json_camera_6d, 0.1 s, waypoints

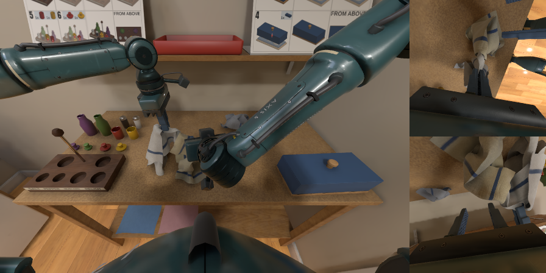R -11 6 436, -20 -20 96, -97 15 -17, 47. L -129 -34 448, 7 74 67, -2 68 -74, 3. Base. Head 0 41. Camera 510, 0 -75 -66
{"right": {"position": [-0.011, 0.006, 0.436], "rotation": [0.108, 0.967, 0.229, -0.974, 0.149, -0.171], "gripper": 0.047}, "left": {"position": [-0.129, -0.034, 0.448], "rotation": [0.997, -0.042, -0.063, -0.018, 0.676, -0.736], "gripper": 0.003}, "base": [0.000, 0.000, 0.000], "head": [0.001, 0.722]}

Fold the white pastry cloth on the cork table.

{"right": {"position": [0.001, 0.012, 0.417], "rotation": [0.193, 0.956, 0.220, -0.921, 0.254, -0.295], "gripper": 0.050}, "left": {"position": [-0.128, -0.034, 0.448], "rotation": [0.997, -0.042, -0.062, -0.017, 0.676, -0.736], "gripper": 0.000}, "base": [0.000, 0.000, 0.000], "head": [-0.004, 0.721]}
